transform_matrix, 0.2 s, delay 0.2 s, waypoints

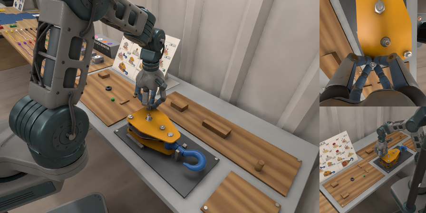R 505 91 92, 0 0 -100, -73 69 0, 16, tips 0 -17 157, 17 0 156, 0 18 157, -17 0 157. Base. Camera 252 -461 540, 38 70 -60, 90 -44 5
matrix: -0.687 -0.727 0.002 0.505 -0.727 0.687 0.000 0.091 -0.001 -0.002 -1.000 0.092; gripper: 0.016; thumb: 0.000 -0.017 0.157; index: 0.017 0.000 0.156; middle: 0.000 0.018 0.157; ring: -0.017 0.000 0.157
base: 0.000 0.000 0.000

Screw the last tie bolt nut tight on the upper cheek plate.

matrix: -0.987 0.162 0.001 0.506 0.162 0.987 -0.002 0.091 -0.001 -0.001 -1.000 0.093; gripper: 0.002; thumb: 0.000 -0.012 0.155; index: 0.007 0.000 0.151; middle: 0.000 0.007 0.152; ring: -0.006 0.000 0.152
base: 0.001 0.000 -0.001
